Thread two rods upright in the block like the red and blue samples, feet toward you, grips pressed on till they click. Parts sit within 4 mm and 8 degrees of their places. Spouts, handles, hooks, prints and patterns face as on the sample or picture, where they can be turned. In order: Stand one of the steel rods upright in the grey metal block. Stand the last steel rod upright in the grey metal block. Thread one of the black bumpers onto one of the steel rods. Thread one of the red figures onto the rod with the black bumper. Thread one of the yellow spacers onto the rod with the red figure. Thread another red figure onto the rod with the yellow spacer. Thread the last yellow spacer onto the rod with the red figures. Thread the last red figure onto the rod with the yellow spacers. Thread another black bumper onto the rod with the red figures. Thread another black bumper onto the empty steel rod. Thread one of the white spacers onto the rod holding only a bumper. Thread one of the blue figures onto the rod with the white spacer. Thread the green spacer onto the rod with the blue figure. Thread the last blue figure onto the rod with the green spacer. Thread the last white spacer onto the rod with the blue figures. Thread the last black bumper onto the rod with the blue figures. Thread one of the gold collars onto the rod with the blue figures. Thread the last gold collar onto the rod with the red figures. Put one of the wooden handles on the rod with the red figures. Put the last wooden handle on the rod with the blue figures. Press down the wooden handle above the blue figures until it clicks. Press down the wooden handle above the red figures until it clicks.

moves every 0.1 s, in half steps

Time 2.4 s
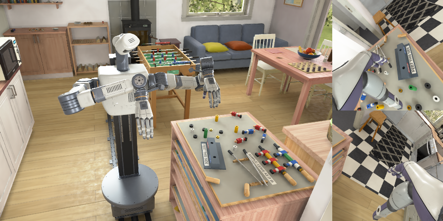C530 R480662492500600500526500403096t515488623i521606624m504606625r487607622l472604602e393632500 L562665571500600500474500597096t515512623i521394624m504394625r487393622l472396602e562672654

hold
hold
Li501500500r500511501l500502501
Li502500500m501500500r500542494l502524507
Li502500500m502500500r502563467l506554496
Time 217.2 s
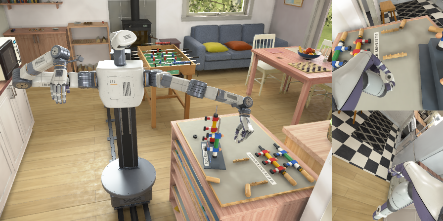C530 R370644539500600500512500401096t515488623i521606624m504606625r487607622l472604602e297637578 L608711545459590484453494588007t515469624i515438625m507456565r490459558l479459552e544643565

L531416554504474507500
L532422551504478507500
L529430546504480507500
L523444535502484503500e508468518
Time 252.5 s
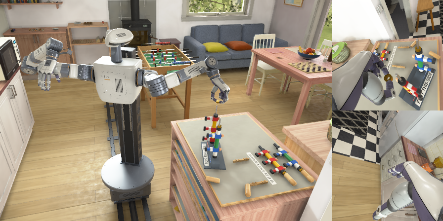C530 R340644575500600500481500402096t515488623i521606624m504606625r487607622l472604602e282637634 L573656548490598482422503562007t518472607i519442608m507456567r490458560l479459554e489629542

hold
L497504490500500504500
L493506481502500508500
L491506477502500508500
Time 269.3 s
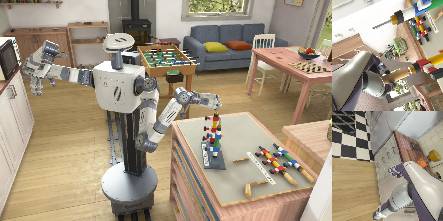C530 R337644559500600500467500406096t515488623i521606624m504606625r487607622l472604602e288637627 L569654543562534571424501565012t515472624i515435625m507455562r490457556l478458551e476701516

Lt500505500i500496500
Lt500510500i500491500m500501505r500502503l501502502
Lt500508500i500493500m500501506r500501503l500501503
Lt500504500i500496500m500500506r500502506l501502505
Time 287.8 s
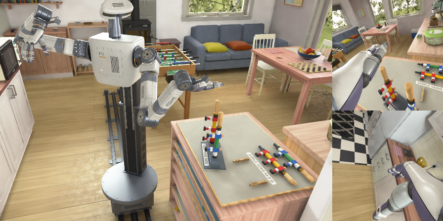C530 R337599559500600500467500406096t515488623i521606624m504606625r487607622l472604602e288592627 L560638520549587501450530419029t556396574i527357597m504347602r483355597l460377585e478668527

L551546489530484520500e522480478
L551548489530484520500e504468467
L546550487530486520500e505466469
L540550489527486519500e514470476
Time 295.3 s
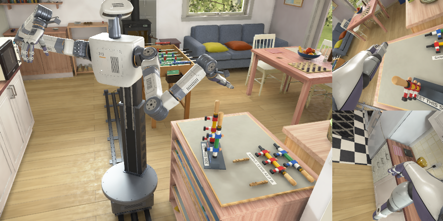C530 R337599559500600500467500406096t515488623i521606624m504606625r487607622l472604602e288592627 L569642544501600500427500432029t556396574i527357597m504347602r483355597l460377585e489645511

Lt523533521i499515515m501512511r500520515l501506507
Lt514562538i498524520m502529519r504572519l506542520
Lt479584545i497530521m502536519r507598484l515576501
Lt441584529m501532511r506573454l517570468
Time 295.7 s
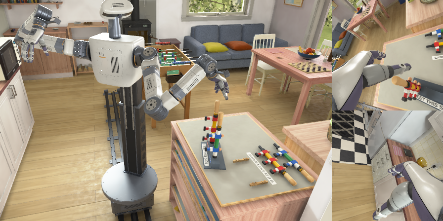C530 R337599559500600500467500406096t515488623i521606624m504606625r487607622l472604602e288592627 L569642544500600500427500432072t561471620i524386620m506381624r488447602l473441597e489646511

Lt451554511i499513507r503529452l505538459
Lt469528498r501504477l506507474
Lt488510497m500502500l504500494
L500504500t493494500i500505501m500507500r500500498l502499496
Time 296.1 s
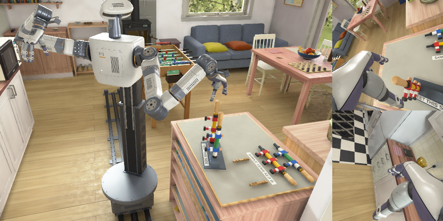C530 R337599559500600500467500406096t515488623i521606624m504606625r487607622l472604602e288592627 L569642544500600500427500432096t517511623i524396625m506394626r490460567l478462562e489646511

L500514500t497485501i500512501m500512500r500500499
L499526498501500502500t499485501i500510500m500511500
L499534498t500489500i500507499m500511500
L500534500t500489500i500507499m500512500
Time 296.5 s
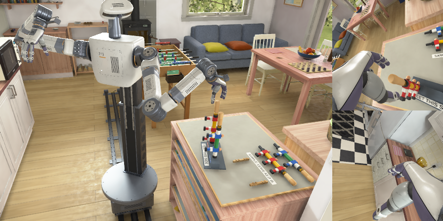C530 R337599559500600500467500406096t515488623i521606624m504606625r487607622l472604602e288592627 L569647543500600501427500432072t515495625i523408626m506407626r490460566l479461559e487648512

L500532500t500487500i500510500m500512500
L500526500t500495500i500511500m500512500
L500516500t500497500i500510500m500505500
Lt500498500i500504500m500505500
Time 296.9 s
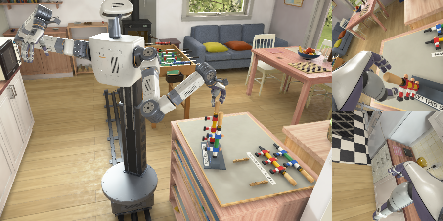C530 R337599559500600500467500406096t515488623i521606624m504606625r487607622l472604602e288592627 L569652543500600501427500432048t515485625i523422626m506421626r490460566l479461559e485651514

Li500503500
Lt500492500i500508500m500509500
Lt500489500i500513500m500513500
Lt500488500i500513500m500513500
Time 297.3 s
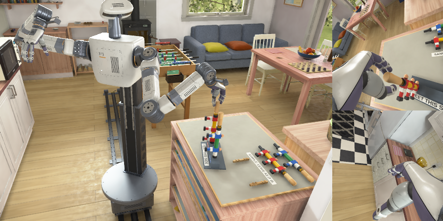C530 R337599559500600500467500406096t515488623i521606624m504606625r487607622l472604602e288592627 L569652543500600501427500432028t515476625i523433626m506433626r490460566l479461559e485651514

Lt500489500i500507500m500506500
Lt500495499i500505499m500504499
Lt501490497i499506498m500506497r500500499l500500499
Lt502480493i498512496m500512495r500500497l500500497
Lt503471488i498515494m500514493
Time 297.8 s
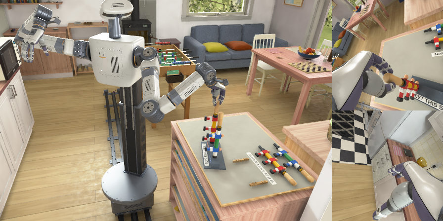C530 R337599559500600500467500406096t515488623i521606624m504606625r487607622l472604602e288592627 L569652543500600500427500432019t515471624i523437625m506437625r490460565l479461558e485651514

Lt503471488m499514493r500500497l501500497
Lt503470488i498516494m499516493r500500497
Ll501499498
Lr500500497l500499498
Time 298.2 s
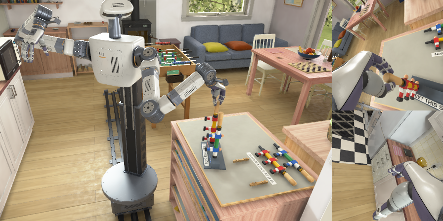C530 R337599559500600500467500406096t515488623i521606624m504606625r487607622l472604602e288592627 L569653543500600501427500432017t515470624i525438625m506437625r490460561l479460555e485651514

hold
Lt503473489i497514495m499514494r500499497l500500498
Lt503474490i497513496l500499498
Lt502475491m499513495r500499498l500499498
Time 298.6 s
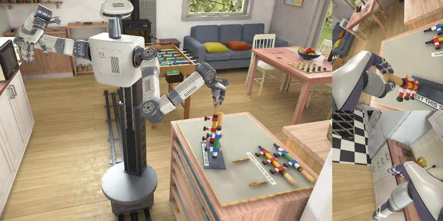C530 R337599559500600500467500406096t515488623i521606624m504606625r487607622l472604602e288592627 L569652543500600501427500432017t516470624i525438625m506437625r490459557l478459552e485651514

L500496500
Lt502476492r500499499
Lt502478492i497512496m500512495
Lt502479493i497511496m500511495r499499499
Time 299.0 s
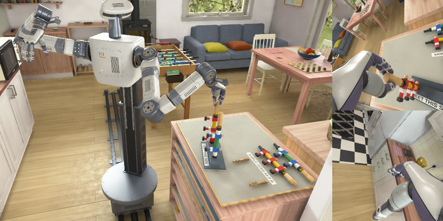C530 R337599559500600500467500406096t515488623i521606624m504606625r487607622l472604602e288592627 L570652543500600501427500432018t515471624i524438625m506438625r490458556l478459551e485651514

Lt502480493r499499499
L498496501m500510496
L498492501t502479493
L500490500t502476492i498512496m500512495
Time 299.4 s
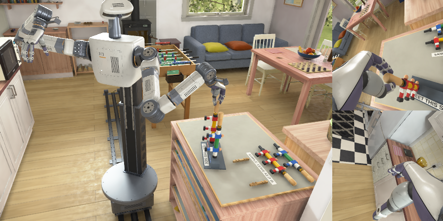C530 R337599559500600500467500406096t515488623i521606624m504606625r487607622l472604602e288592627 L569652543500600501427500432018t515471624i523438625m506438625r490457556l478459551e485650513

L500488500t503474491i498513496
L500490500
L500492500
Lt502476491
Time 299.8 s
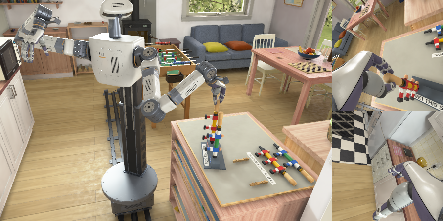C530 R337599559500600500467500406096t515488623i521606624m504606625r487607622l472604602e288592627 L570650543500600501427500432018t516471624i524438626m507438625r490457556l478459551e486650513

hold
L498498501t502477492i498512496m499511495
L498502501
L498510501
L500514500t501489497i499506498m500506498
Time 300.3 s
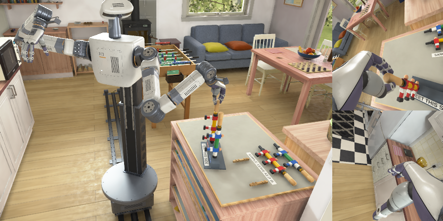C530 R337599559500600500467500406096t515488623i521606624m504606625r487607622l472604602e288592627 L569651544500600501427500432018t516471624i524438626m506438625r490457556l478459551e485650513

Lt500500499i499500500m501500500
Lt500502500i500498500m500498500
Lt500503500i500496500m500496500
Lt500509500i500488499m500489499r500501502l500501502
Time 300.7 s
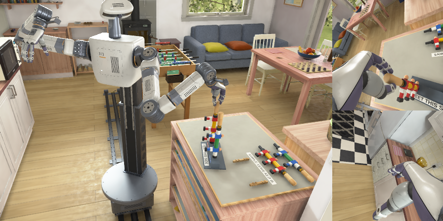C530 R337599559500600500467500406096t515488623i521606624m504606625r487607622l472604602e288592627 L569652543500600501427500432024t516474624i524436626m507435626r490457556l478459551e485651514

Lt500511500i500487500m500488500r501503503l500501504
Lt500506500i500491500m500492500r500502506l500501503
Li500497500r500501504l501502503
Lr500500503l501502503
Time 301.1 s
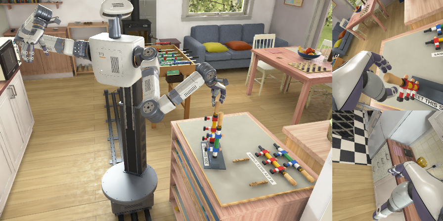C530 R337599559500600500467500406096t515488623i521606624m504606625r487607622l472604602e288592627 L569652543500600501427500432044t515483624i524424626m507424625r490460561l478460555e485650513

Li500501500r500500502l501501503
Lm499500500r500500502
Lr500500502l500500502
Lr500500502
Lr500500502
hold
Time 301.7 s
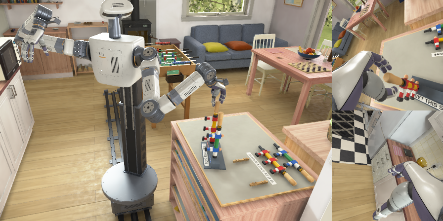C530 R337599559500600500467500406096t515488623i521606624m504606625r487607622l472604602e288592627 L569652543500600501427500432043t516482624i524425625m506424625r490460566l478462559e485650513

hold
hold
L500502500
hold
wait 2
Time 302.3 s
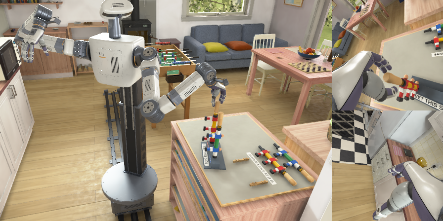C530 R337599559500600500467500406096t515488623i521606624m504606625r487607622l472604602e288592627 L569652543500600501427500432043t516482624i524425626m506424625r490460566l478462559e485651514

L500478500e512494497
L498458497
L499452478
L497458455
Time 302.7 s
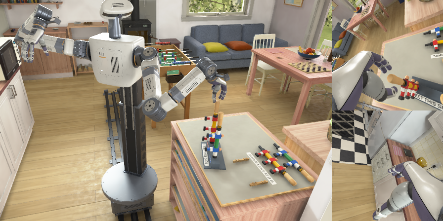C530 R337599559500600500467500406096t515488623i521606624m504606625r487607622l472604602e288592627 L569644540500600500427500432043t516482624i524425626m506424625r490460566l478462559e487647512

L496474426
L496492405e472472484
L495500399e463462480
L494500406
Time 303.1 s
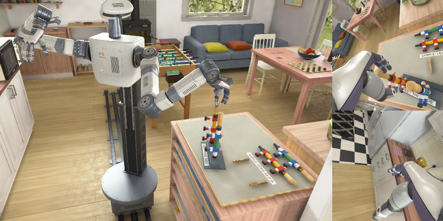C530 R337599559500600500467500406096t515488623i521606624m504606625r487607622l472604602e288592627 L568642521500600501427500432043t516482624i524425626m506424625r490460566l478462559e482641508

L496500429
L499500450
L501500474
hold
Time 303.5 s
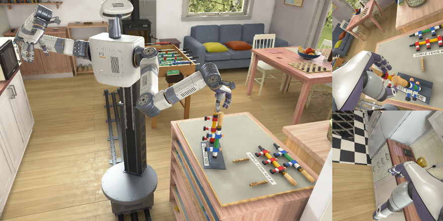C530 R337599559500600500467500406096t515488623i521606624m504606625r487607622l472604602e288592627 L568642512500600501427500432043t516482624i524425626m506424625r490460566l478462559e481638507

hold
hold
L500514500
L502528499
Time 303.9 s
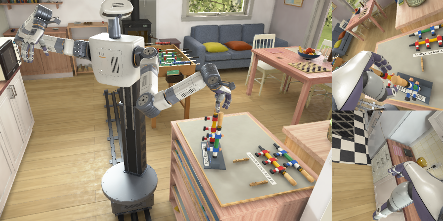C530 R337599559500600500467500406096t515488623i521606624m504606625r487607622l472604602e288592627 L568643512500600500427500432043t516482624i524425626m506424625r490460566l478462559e481639507

L502536499
L500534500
L500530500
L500526500
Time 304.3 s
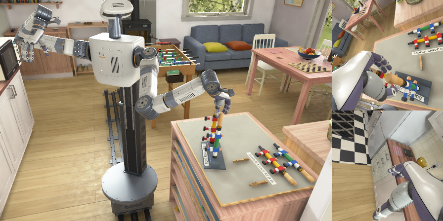C530 R337599559500600500467500406096t515488623i521606624m504606625r487607622l472604602e288592627 L568651512500600500427500432043t516482624i524425626m506424625r490460566l478462559e479643509

L500514500
hold
hold
Lt499488500i500512500m500512500
hold
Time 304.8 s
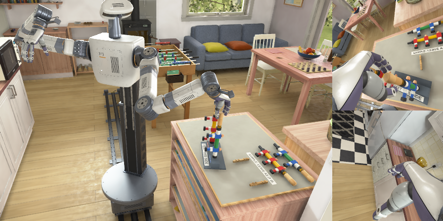C530 R337599559500600500467500406096t515488623i521606624m504606625r487607622l472604602e288592627 L568652512500600500427500432037t515480624i524428626m506427626r490460566l478462559e479644510

Lt500489500i500512500m500512500
Lt500496500
Lt501496499i499503499m500503499
Lt502483494i498507497m500507496r500499498l501499498
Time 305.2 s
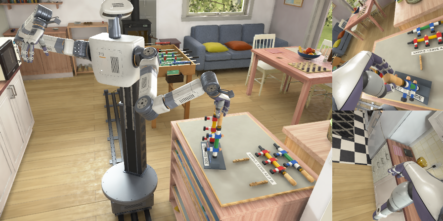C530 R337599559500600500467500406096t515488623i521606624m504606625r487607622l472604602e288592627 L568652512500600500427500432020t515472625i524437626m506437626r490460566l478461559e479644510

Lt503472489i498512495m500512494r500500497
Lt503471488i498514494m500513493r500500497l501499497
Lt503471488i498516494m499515493r500500497
Lr500500497l500500498
